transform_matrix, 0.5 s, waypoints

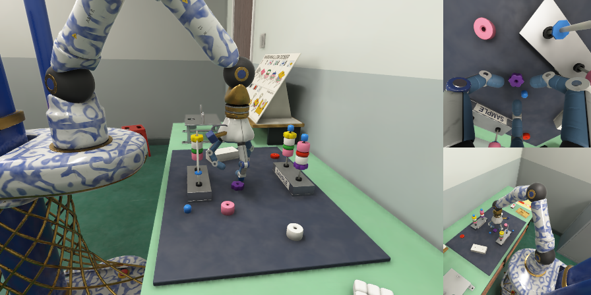R 481 -131 70, -1 1 -100, -18 98 1, 47, tips 0 -32 133, 27 16 132, -27 15 132. Base. Camera 361 -712 353, 14 93 -35, 99 -14 2
matrix: -0.984 -0.177 -0.010 0.481 -0.177 0.984 0.006 -0.131 0.009 0.007 -1.000 0.070; gripper: 0.047; thumb: 0.000 -0.032 0.133; index: 0.027 0.016 0.132; middle: -0.027 0.015 0.132
base: 0.000 0.000 0.000

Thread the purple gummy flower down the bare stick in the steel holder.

matrix: -0.992 -0.127 -0.002 0.496 -0.127 0.992 0.001 -0.122 0.002 0.001 -1.000 0.051; thumb: 0.000 -0.031 0.132; index: 0.027 0.015 0.132; middle: -0.027 0.016 0.132
